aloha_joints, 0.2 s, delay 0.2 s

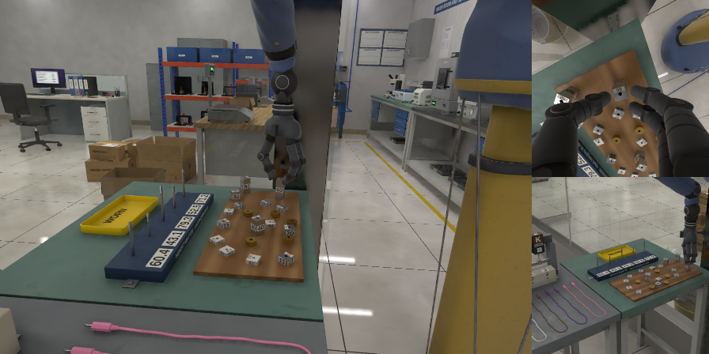R joints -28 94 -119 114 58 -10 22, -277 -678 85, 0 0 -100, 64 77 0, 30, tips 0 -27 177, 15 26 178, -15 26 178. Torso joints 902. Base. Camera 629 -837 373, -94 12 -31, 12 99 3
[-0.497, 1.646, -2.068, 1.992, 1.019, -0.169, 0.377, 0.20, 0.000, -0.027, 0.177, 0.015, 0.026, 0.178, -0.015, 0.026, 0.178, 0.902, 0.000, 0.000, 0.000]

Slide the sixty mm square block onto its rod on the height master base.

[-0.484, 1.623, -2.047, 1.969, 0.988, -0.190, 0.391, 0.17, 0.000, -0.023, 0.177, 0.015, 0.022, 0.178, -0.015, 0.022, 0.178, 0.902, 0.000, 0.000, 0.000]
